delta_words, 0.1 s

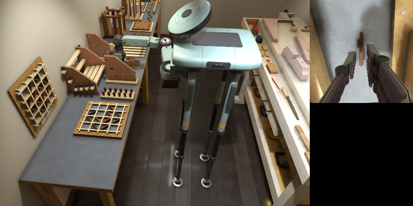R -290 1075 1611, 0 100 0, 21 0 98, 17. Base. Camera 1133, -1 68 74, 100 1 0

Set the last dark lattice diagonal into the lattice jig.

R down 4 B500500500
